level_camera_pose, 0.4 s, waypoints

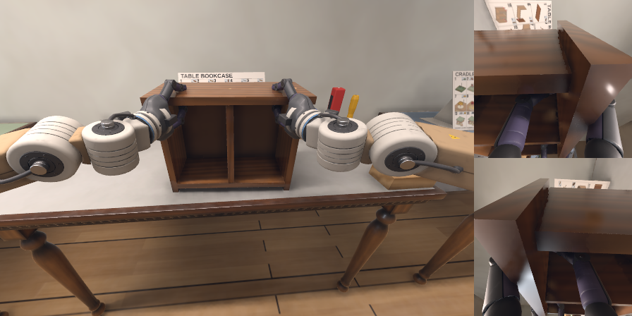R 98 134 489, -28 -2 96, -2 100 2, 11, tips 0 -35 146, 0 -8 138. L -135 134 482, 24 -2 97, -3 -100 -2, 11, tips 0 35 147, 0 7 137. Base. Head 0 32. Camera 393, 0 53 85, 100 0 0
R524533372472498596498600502011t500500500i500500500 L466533371524498597497400498011t500500500i500500500 B500500500 E500500

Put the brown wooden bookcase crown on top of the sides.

R524537372471501596500600499000t500516495i500492494 L466537371523501597500400501000t500483495i500508494 B499500500 E500501
